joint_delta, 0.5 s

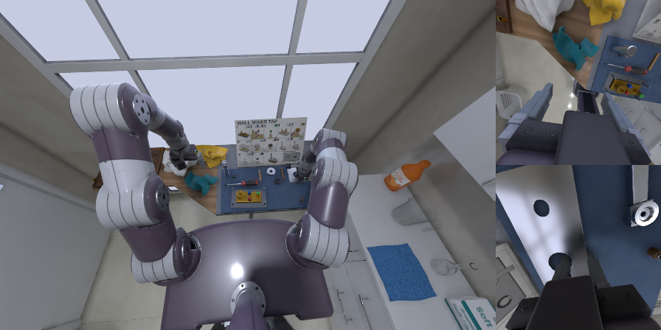R joints 23 69 24 68 0 18 69, 454 -352 24, 1 0 -100, -100 3 -1, 34. L joints 4 30 6 113 0 31 -5, 430 215 289, 0 0 -100, 0 -100 0, 94. Torso joints 928. Base. Camera 12 -6 920, 53 -5 -84, -9 -100 0

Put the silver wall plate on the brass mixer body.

R499458513537506489491486 L500499500501500500499500 B500500500
